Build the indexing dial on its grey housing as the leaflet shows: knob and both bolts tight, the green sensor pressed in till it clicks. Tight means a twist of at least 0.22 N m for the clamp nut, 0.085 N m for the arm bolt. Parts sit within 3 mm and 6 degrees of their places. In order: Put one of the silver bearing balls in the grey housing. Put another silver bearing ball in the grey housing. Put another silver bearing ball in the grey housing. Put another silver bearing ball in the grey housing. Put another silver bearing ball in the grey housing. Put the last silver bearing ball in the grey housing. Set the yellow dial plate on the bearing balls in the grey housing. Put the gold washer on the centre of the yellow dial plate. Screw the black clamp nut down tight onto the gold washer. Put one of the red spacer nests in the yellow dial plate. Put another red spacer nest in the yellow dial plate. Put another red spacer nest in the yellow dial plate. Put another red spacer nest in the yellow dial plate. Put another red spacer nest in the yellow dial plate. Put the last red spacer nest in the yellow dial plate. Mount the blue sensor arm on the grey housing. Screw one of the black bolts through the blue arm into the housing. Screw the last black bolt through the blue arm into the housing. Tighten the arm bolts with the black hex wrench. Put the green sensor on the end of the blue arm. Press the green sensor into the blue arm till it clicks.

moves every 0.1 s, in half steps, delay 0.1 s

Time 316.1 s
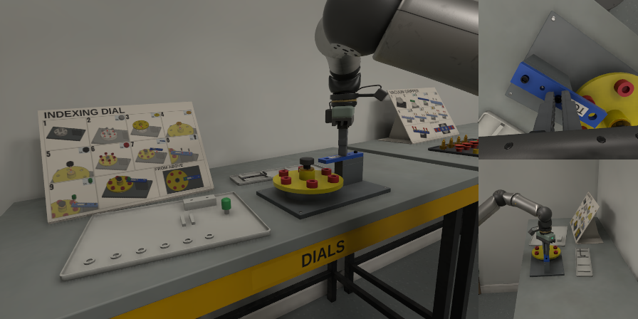C513 R571541427500600500445500417009e543477341

hold
hold
R498502501501500502510
hold
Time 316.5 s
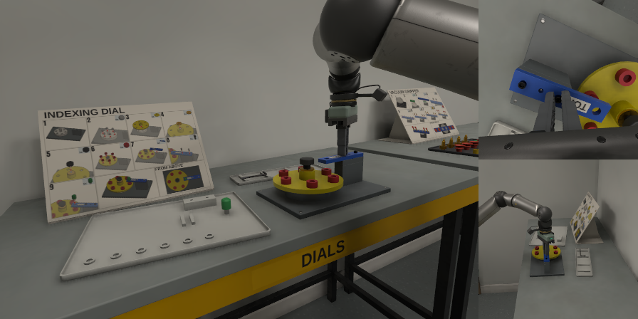C513 R571541427500600500441500419009e543477341

hold
hold
R502500499500476500500
R502500499500434500500e510480499
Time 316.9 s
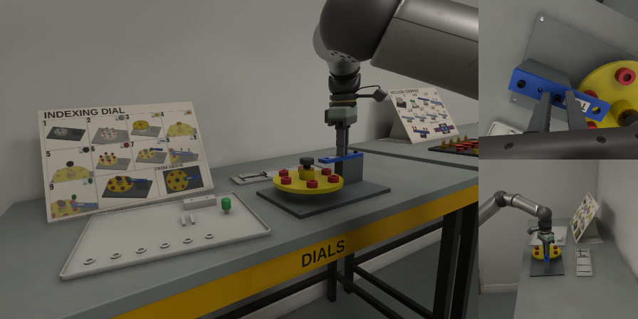C513 R571541427500600500443500418019e543477341

R502498499500406500500
R500500500500396500500
R500500500500396500500e520466498
R500500500500398500500
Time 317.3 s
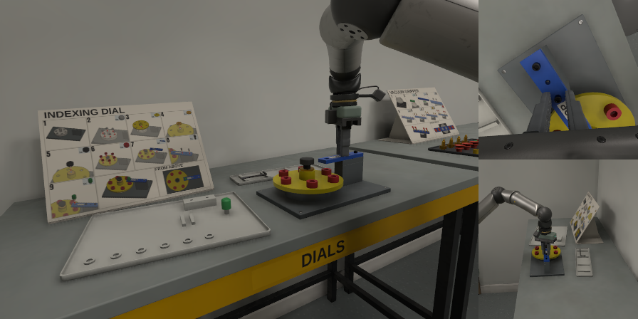C513 R571541427500600500510500401019e546471341

R500498500500398500500
R500498500500396500500e525466499
R500500500500396500500
R498500501500396500500
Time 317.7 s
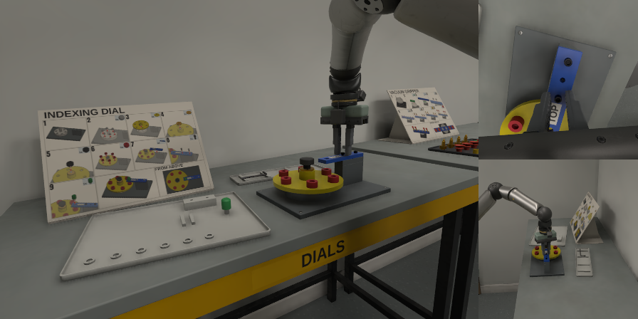C513 R571541427500600500577500437019e552463341

R501498502500396500500e530466502
R500500500500398500500
R500500500500398500500
R502498499500396500500e534468503
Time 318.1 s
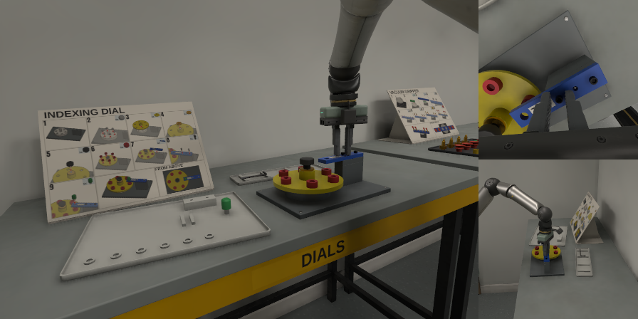C513 R571541427500600500598500520019e561453342

R500500500500396500500
R500500500500396500500
R500498500500398500500e533474505
R500500500500398500500
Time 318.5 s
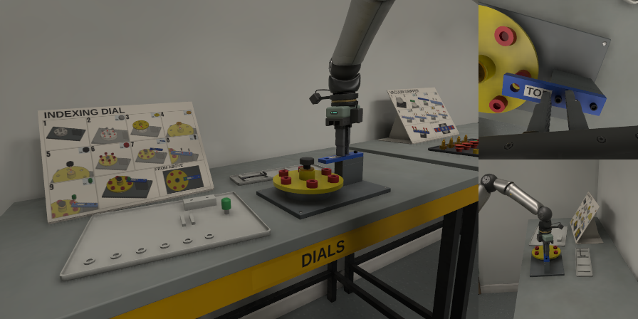C513 R571541427500600500555500584019e568447343

R498500501500396500500
R500498500500396500500e535480506
R499498498500398500500
R500500500500398500500
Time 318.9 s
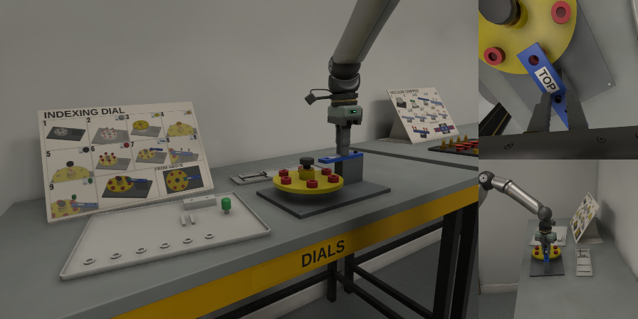C513 R571541427500600500488500599019e574444345

R502500501500396500500e530486510
R500500500501396502500
R500500500501398502500
R502500499500398500500
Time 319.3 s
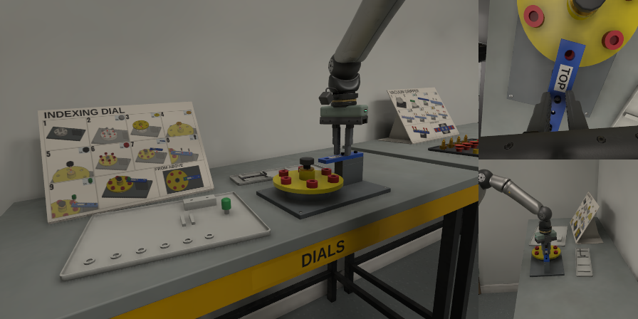C513 R571541427500600500421500562019e581440347

R500500500500420500500
R498500501500462500500
R500500500
R500500500500500500500
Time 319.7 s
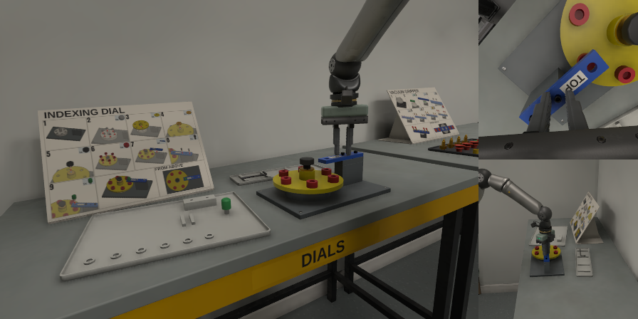C513 R571541427500600500402500520019e586439349

hold
R500500500500500500481
hold
hold
hold
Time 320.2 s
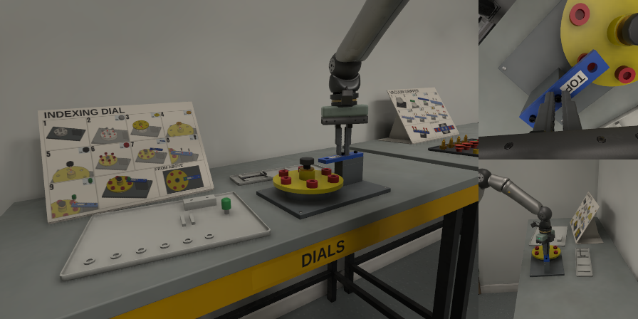C513 R571541427500600500402500520009e587439349

R498500499500524500500e486504496
R498500499500566500500
R498500499500594500500
R498500501500602500500
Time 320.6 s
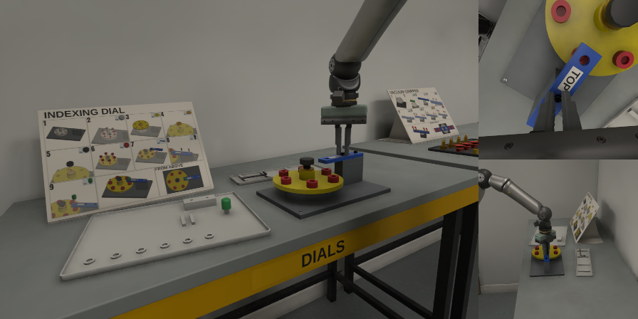C513 R571541427500600500414500550009e584439348

R498500501500604500500e466514489
R498500501500606500500
R498500501500604500500
R498500501500604500500e464520490
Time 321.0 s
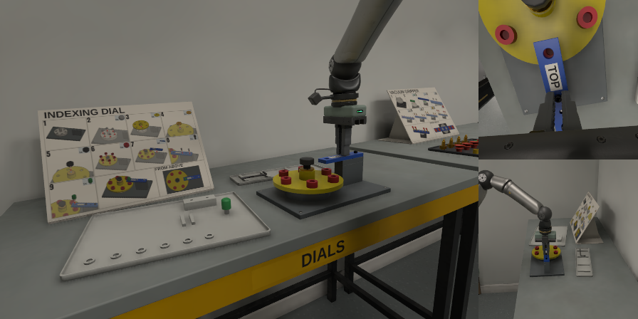C513 R571541427500600500484500599009e576443345

R498500501500604500500
R498500501500604500500
R498500501500604500500e462524490
R498500501500604500500
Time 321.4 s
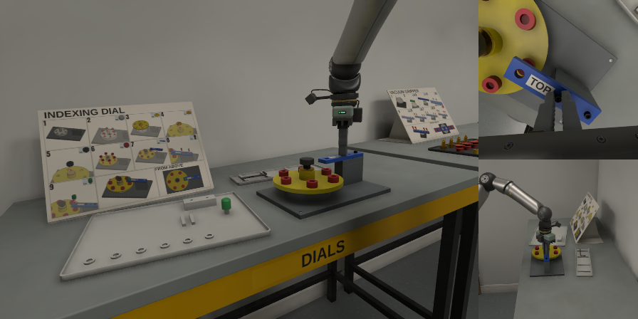C513 R571541427500600500559500581009e568448343

R498500501500604500500
R498500501502604499500e460532493
R498500501502604499500
R498500501500604500500
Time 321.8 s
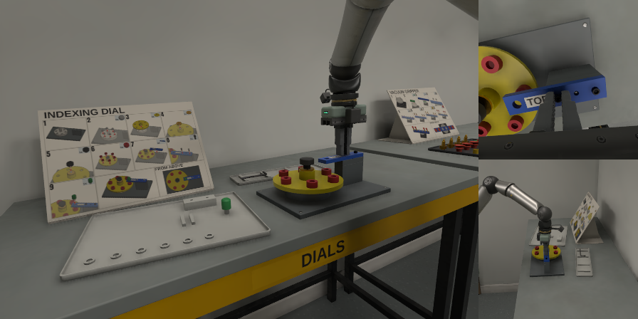C513 R571541427500600500597500524009e562452342

R498500501500604500500e463536496
R498500501500602500500
R498500501500602500500e466538497
R500502500500604500500
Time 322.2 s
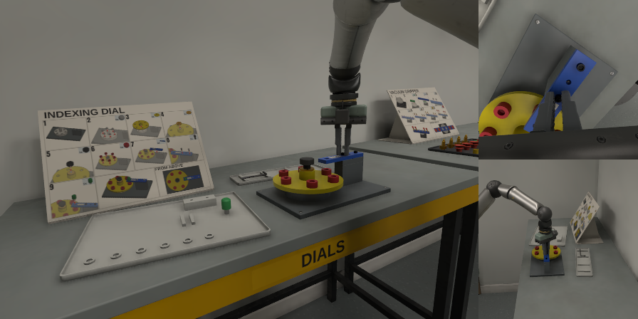C513 R571541427500600500580500440009e552462341

R500502500502604499500
R500502500500604500500e473540500
R500502500500604500500
R500502500500602500500
